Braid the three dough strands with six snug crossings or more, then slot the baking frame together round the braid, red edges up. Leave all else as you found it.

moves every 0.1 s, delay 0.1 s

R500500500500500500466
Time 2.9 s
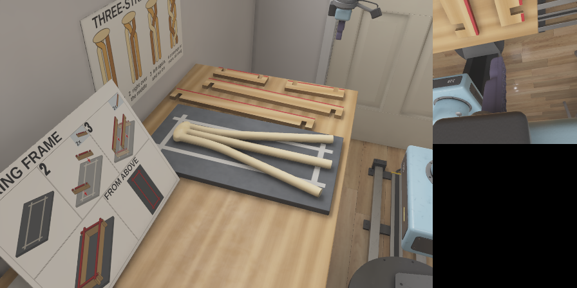C539 R596620532500600500535500594072e633535467

R498503492500499500500
R495509480500498500500
R492515465500496500500
R489521453500494500500
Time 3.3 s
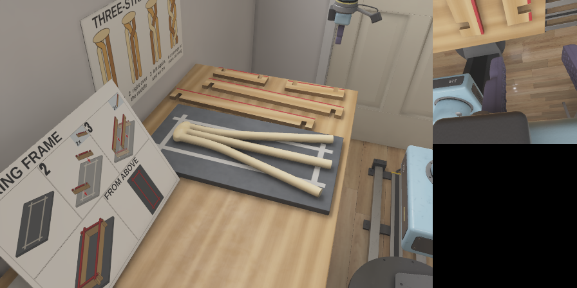C539 R595623526499600500533500594045e633534466

R488525446500494500500
R487525444500494500500
R487525444500493500500
R488524445500494500500
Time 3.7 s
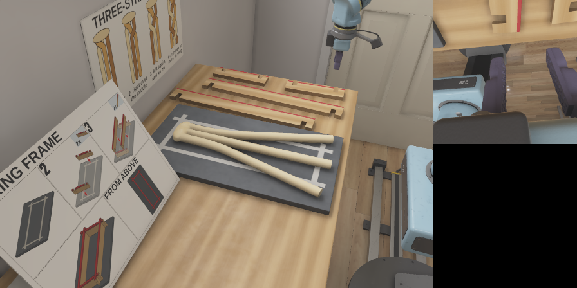C539 R590633503500600500524500597038e632531457

R487525443500493500500
R487525443500493500500
R488524448499494500500
R489522451499495500500
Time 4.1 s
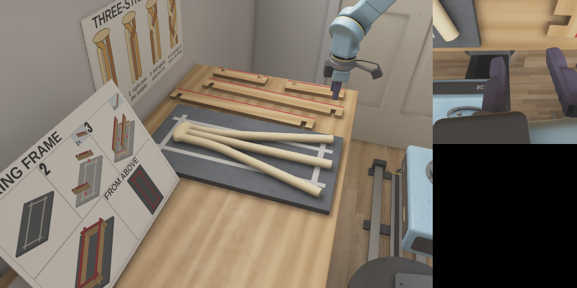C539 R584644479500600500514500599038e628530450

R491519457500495500500
R493515466500496500500
R495511475500497500500
R496507483
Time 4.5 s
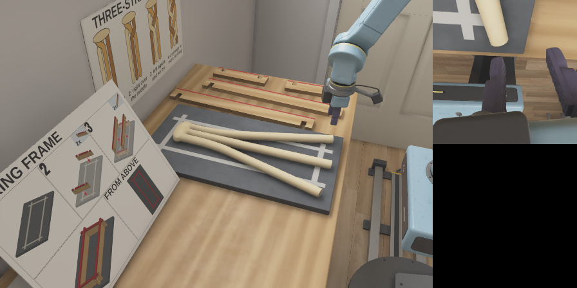C539 R581652461500600500508500600038e621531446

R498504491500499500500
hold
hold
hold
R498501500
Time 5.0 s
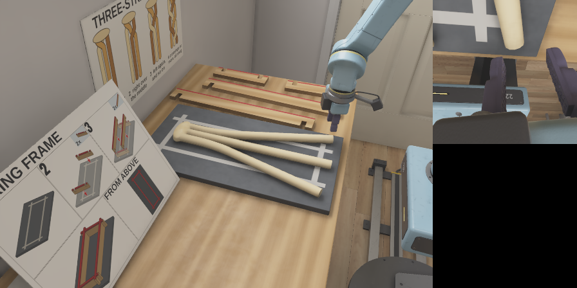C539 R580654458500600500506500600038e618532445

R492509498500501500500
R485517496
R483523497
R486524500500501500500
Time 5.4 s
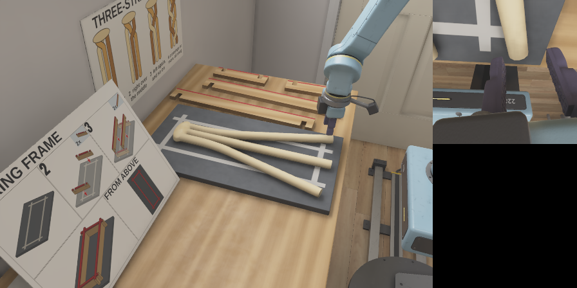C539 R577658457500600500507500600038e613534446

R491519502
R495512502
R499506501500500500500
R500502501
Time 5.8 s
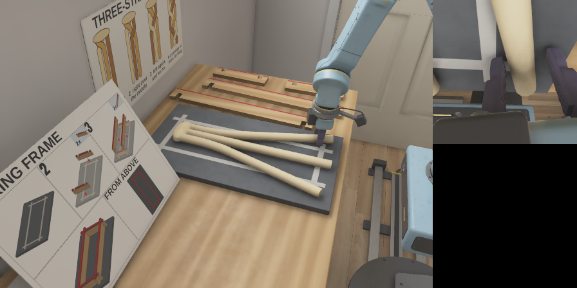C539 R572666457500600500508500600038e604540448

hold
R500500500500500500483
hold
hold
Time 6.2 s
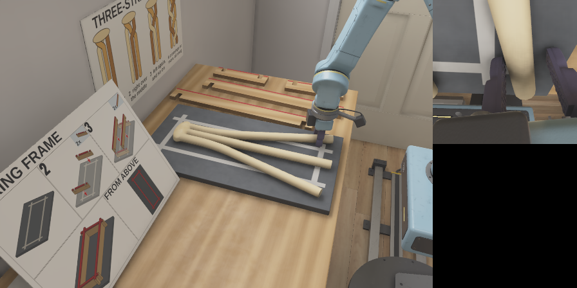C539 R572666458500600500508500600036e603541449

hold
hold
hold
R500486509500499500500
R499471519500497500500
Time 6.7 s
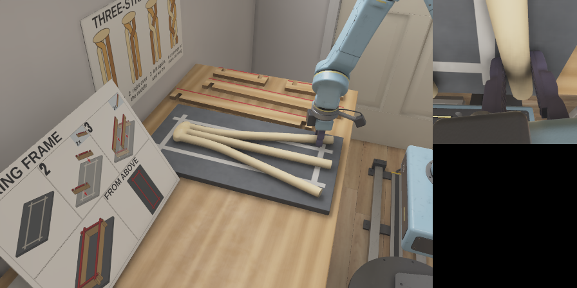C539 R572666458500600500508500600023e603541449

R497458531499494500500
R494453540499490500500
R491455549500487500500
R488461553500484500500
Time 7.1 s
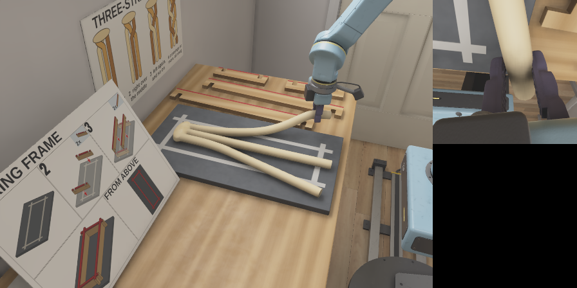C539 R571650470500600499499501600023e617534452

R483468557500479500500
R480474559500476500500
R476482561500474500500
R476492560500475500500
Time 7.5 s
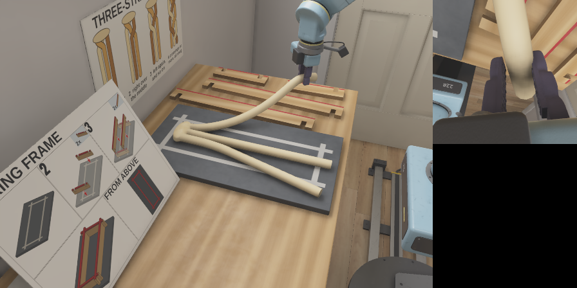C539 R564635494500600500470500595023e620536461

R484512549500483500500
R493532537500491500500
R504550519501499500500
R512558504501505501500
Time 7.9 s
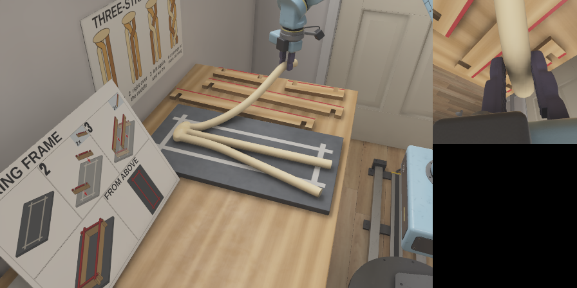C539 R556639515501600499446501584023e614547476

R513554493500508501500
R510544490500508500500
R506531491501506500500
R504519493501504500500
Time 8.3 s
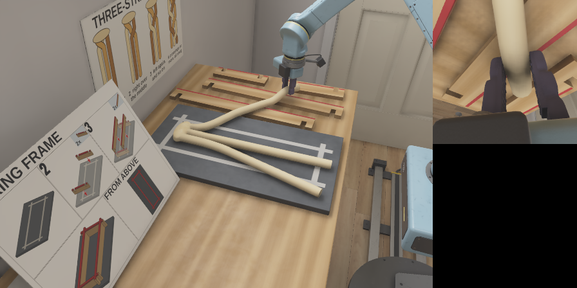C539 R561661515501600499454501589023e610555482

R502509497
R500503499
hold
hold
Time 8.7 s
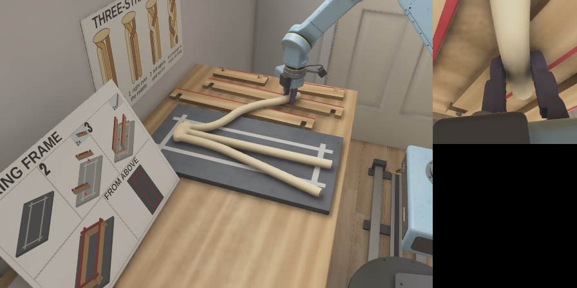C539 R562666514501600500457500590023e608556482

R500500499500500500515
hold
hold
hold
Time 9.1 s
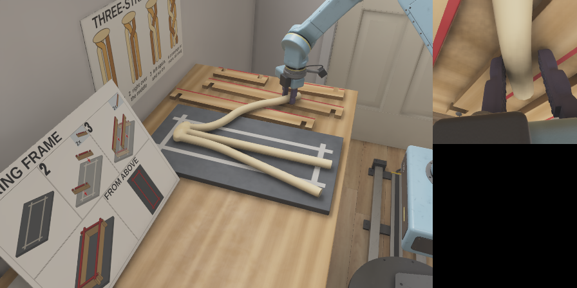C539 R562666513501600500457500590037e608556482

hold
hold
R500494500
R501482498
R501475489500502500500
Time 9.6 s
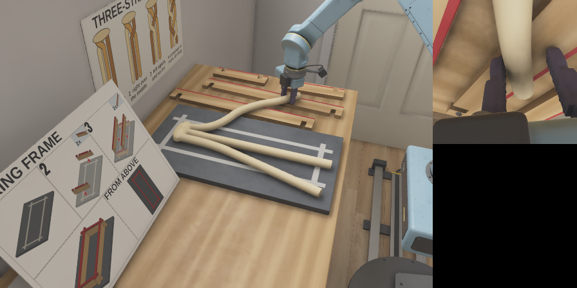C539 R562666513501600500457500590038e608556482

R500477476500505500500
R499482461500508500500
R499488448500511500500
R498493441500514500500
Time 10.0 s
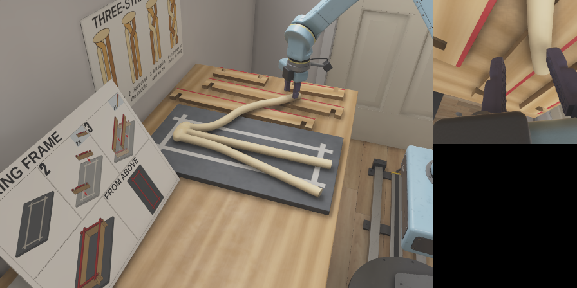C539 R562656503500600500464500593038e611547473

R497496437500516500500
R498497438500516500500
R498499437499518500500
R498500437499519500500
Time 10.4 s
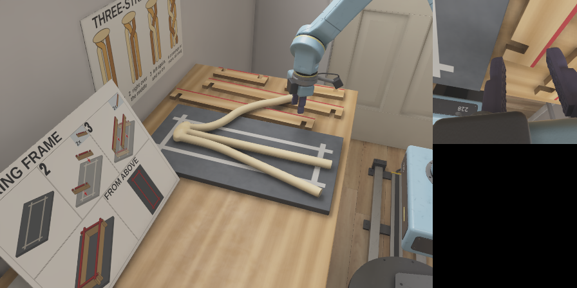C539 R562654477500600500485500599038e609540457

R498500437500519500500
R497500438500518500500
R497501437500518499500
R497501437500519499500
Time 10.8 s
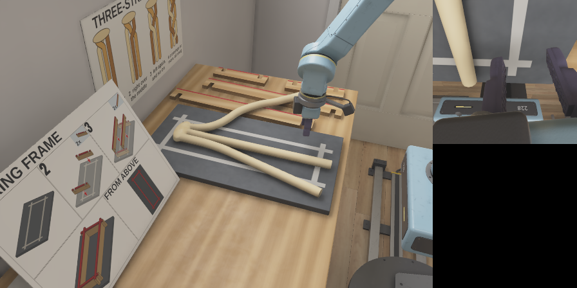C539 R561654450500600500513500599038e607536440

R498501438500519500500
R498501440500518500500
R498501444500517500500
R498501452500515500500
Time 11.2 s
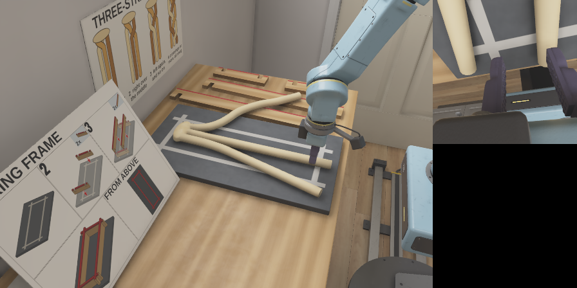C539 R560654422500600500540500592038e605536423

R498501460500512500500
R498501470499508500500
R499500480499505500500
R500500490500503500500
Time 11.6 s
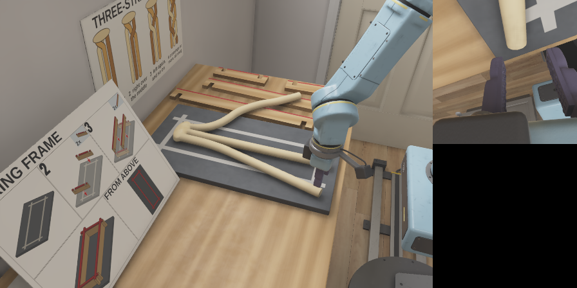C539 R560655404500600500556500583038e605536412

R500500496
hold
hold
hold
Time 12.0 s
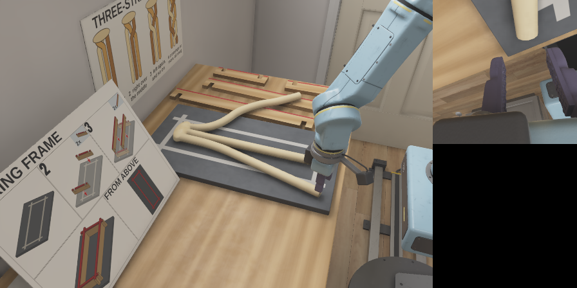C539 R560655402500600500558500581038e605537410

R493507509500501500500
R486515518
R484521520500501500500
R488522517500501500500
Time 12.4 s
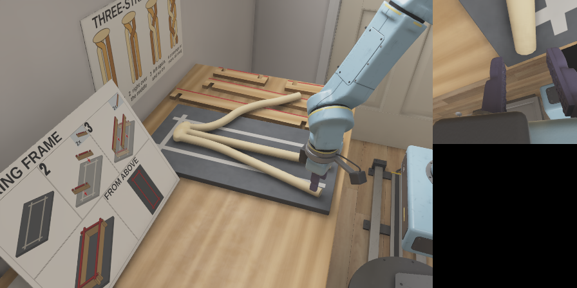C539 R557658406500600500559500581038e601539412

R492519512
R496514507
R499507503
hold
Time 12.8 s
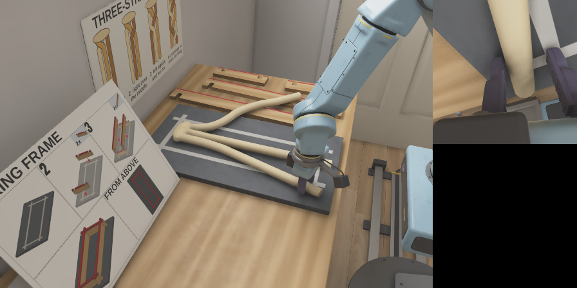C539 R553666411501600500560500580038e593544414

hold
R500500499500500500483
hold
R500500500
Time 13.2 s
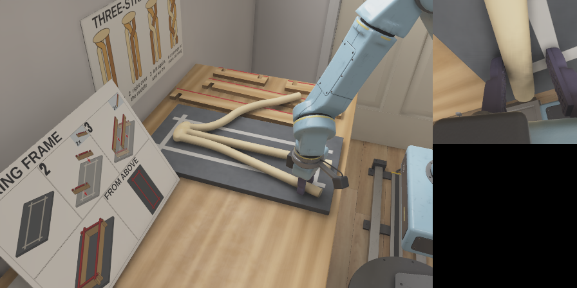C539 R553667411500600500560500580035e592545414

hold
hold
hold
R500484501500499500500
R499467504500498501500
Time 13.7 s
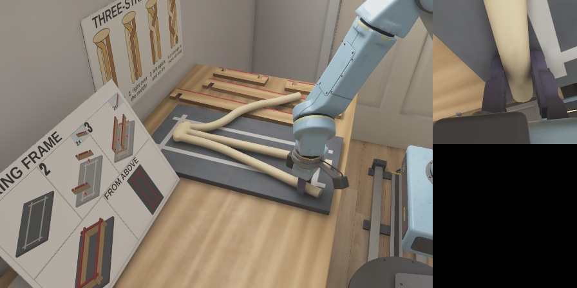C539 R553667411500600500560500580023e592545414

R497450508500496501500
R494440512500494500500
R491437517500492499500
R489438522500491499500
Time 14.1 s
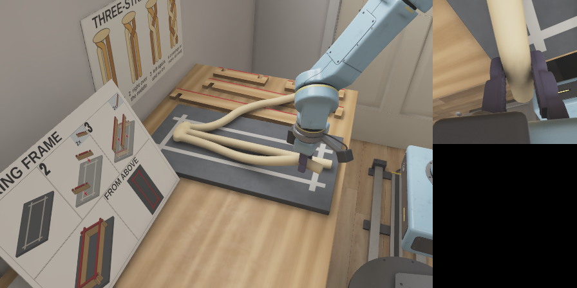C539 R551647414500600500555500583023e606535418

R487443529500490500500
R487445535500488500500
R487451544500486500500
R488459550500484500500
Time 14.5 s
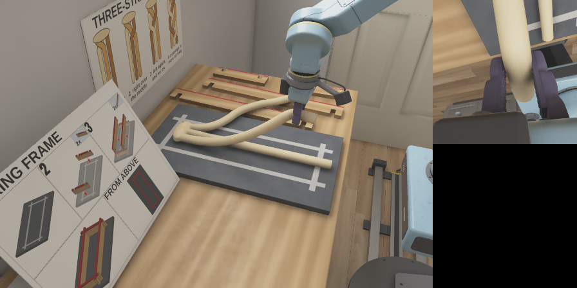C539 R546621426500600500541500591023e617530424

R491468557500480500500
R495477561500475500500
R497487563500471500500
R499495562500468500500
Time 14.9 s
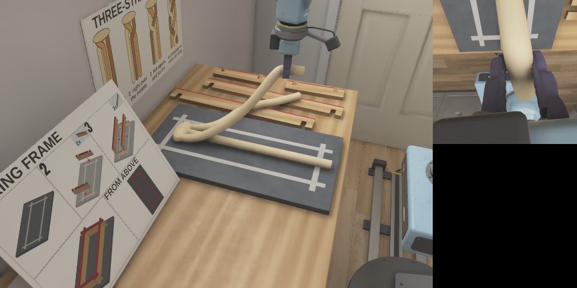C539 R542607450500600500513500599023e617530432

R502505563500468500500
R505515563500472500500
R510527557500479500500
R516538550501485500500
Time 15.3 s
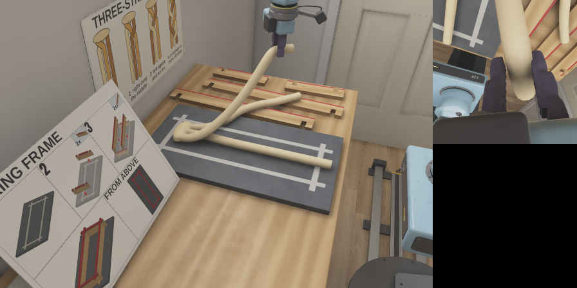C539 R542608477500600499468501595023e613534444

R522549539501490500500
R525555527500493501500
R526559514
R526560503
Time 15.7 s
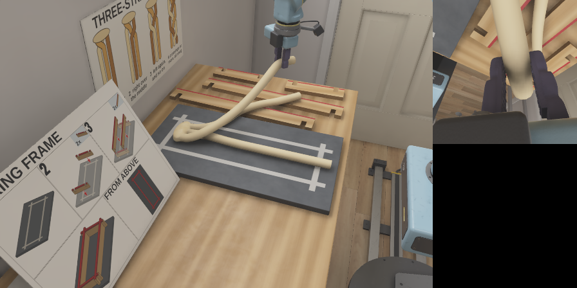C539 R550628495500600499452501588023e610539456

R525560490501503500500
R522556482501505500500
R516546478500507500500
R512538478500508500500
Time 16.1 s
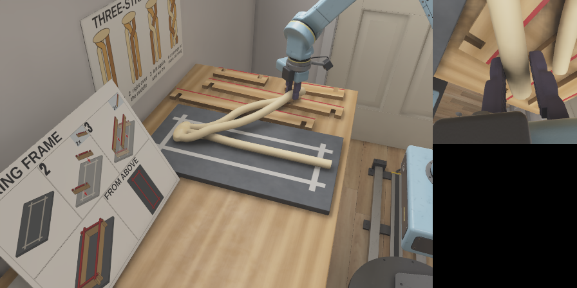C539 R560653493500600500455500589023e606543461

R508526483501506500500
R505516488501504500500
R502508494
hold
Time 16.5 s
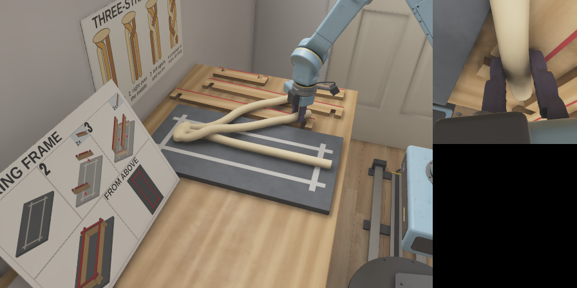C539 R564666486500600500463500593023e601547461

hold
hold
R500500500500500500515
hold
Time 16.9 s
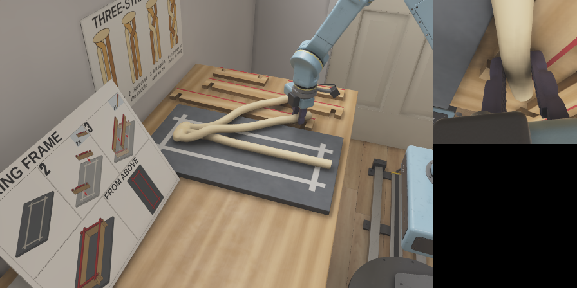C539 R564667485500600500463500593024e600547461

hold
hold
R501494499
R501482497
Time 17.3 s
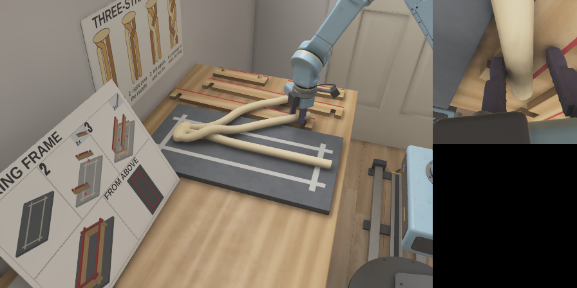C539 R564667485500600500464500593038e600547461

R502473489500502500500
R504473475500507500500
R506479460500512500500
R508488448500516500500
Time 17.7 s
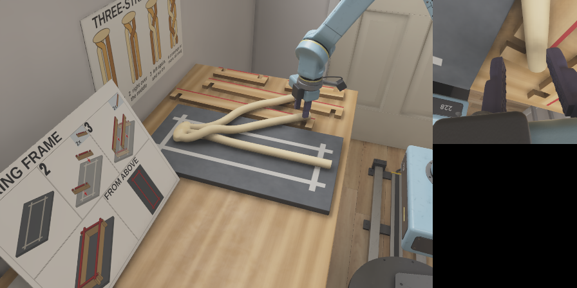C539 R566656478500600500470500595038e606541454

R509495441500520500500
R509499439500523499500
R509500439500524499500
R509501442500523500500
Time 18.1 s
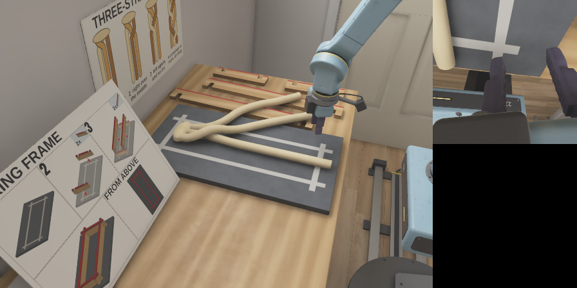C539 R570654452500600500501500600038e609534437

R509502448500520500500
R507501456499517500500
R504501469499513500500
R503501480500508500500
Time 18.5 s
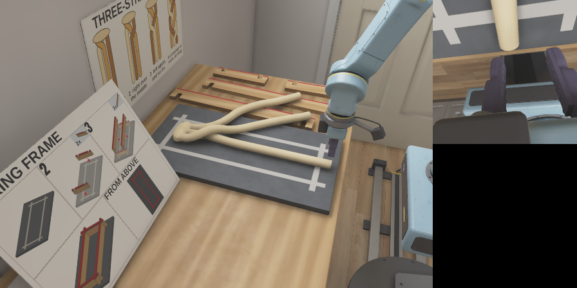C539 R573655431500600500529500596038e611532423

R502500488500504500500
R501500495500502500500
R500500499
hold
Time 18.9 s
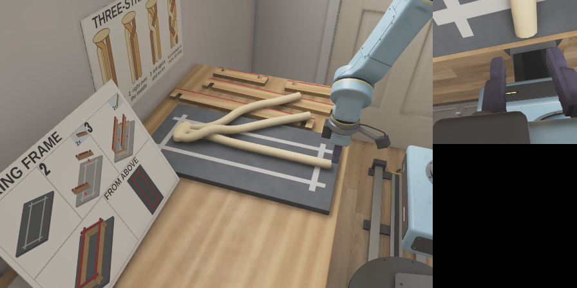C539 R574655426500600500535500594038e612532419

hold
R489507506
R479515513499499500500
R477521516
R483522514500499500500
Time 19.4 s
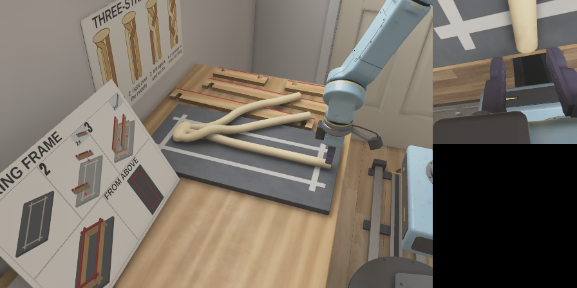C539 R570658429500600500534500594038e607535421

R489518509
R494513505
R498507502
hold
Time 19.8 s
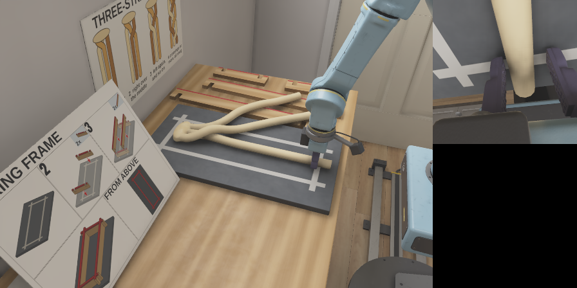C539 R564666433500600500534500594038e597541424

hold
R500500500500500500483
hold
hold
